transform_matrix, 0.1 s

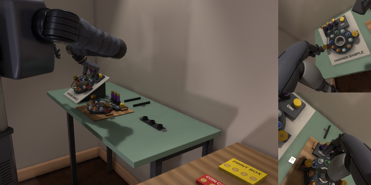R 524 59 156, 0 0 -100, 92 -40 0, 23, tips 15 20 125, 15 74 126, 6 44 74, -10 40 66, -21 40 59. L 461 315 273, 1 0 -100, -99 17 -1, 96, tips 15 12 123, 21 -106 124, 4 -106 125, -13 -107 122, -28 -104 102. Base. Camera -576 -920 526, 82 49 -29, 52 -85 1
right matrix: 0.403 0.915 0.000 0.524 0.915 -0.403 0.000 0.059 0.000 0.000 -1.000 0.156; gripper: 0.023; thumb: 0.015 0.020 0.125; index: 0.015 0.074 0.126; middle: 0.006 0.044 0.074; ring: -0.010 0.040 0.066; little: -0.021 0.040 0.059
left matrix: -0.169 -0.986 0.005 0.461 -0.986 0.169 -0.002 0.315 0.001 -0.006 -1.000 0.273; gripper: 0.096; thumb: 0.015 0.012 0.123; index: 0.021 -0.106 0.124; middle: 0.004 -0.106 0.125; ring: -0.013 -0.107 0.122; little: -0.028 -0.104 0.102
base: 0.000 0.000 0.000

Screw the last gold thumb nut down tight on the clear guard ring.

right matrix: 0.288 0.958 -0.001 0.504 0.958 -0.288 0.000 0.057 0.000 0.000 -1.000 0.194; index: 0.015 0.073 0.126; ring: -0.010 0.040 0.065; little: -0.021 0.039 0.058
left matrix: -0.169 -0.986 0.006 0.461 -0.986 0.169 -0.001 0.315 0.000 -0.006 -1.000 0.273
